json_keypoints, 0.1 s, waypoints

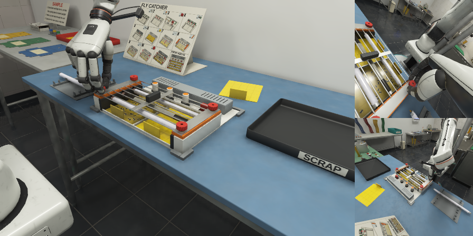R 457 160 82, 0 0 -100, -92 -40 0, 18, tips 23 46 176, 33 85 176, 8 86 177, -14 58 82, -31 59 74. Base. Camera 68 -472 380, 67 55 -50, 64 -77 1
{"arm": {"points": [457.9, 159.6, 201.9, 474.9, 167.4, 81.9, 440.0, 152.3, 82.0], "thumb": [23.1, 46.4, 175.7], "index": [33.4, 85.0, 176.4], "middle": [8.2, 86.4, 176.7], "ring": [-13.9, 58.1, 82.2], "little": [-30.7, 58.8, 74.5]}, "base": [0.0, 0.0, 0.000]}

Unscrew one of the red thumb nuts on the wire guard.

{"arm": {"points": [456.9, 160.5, 203.1, 464.1, 168.9, 83.0, 448.5, 152.0, 83.1], "thumb": [22.1, 58.4, 172.6], "index": [32.4, 82.1, 176.4], "middle": [9.0, 82.5, 174.9], "ring": [-14.8, 60.1, 80.2], "little": [-30.6, 59.4, 72.4]}, "base": [-0.3, -0.1, 0.000]}
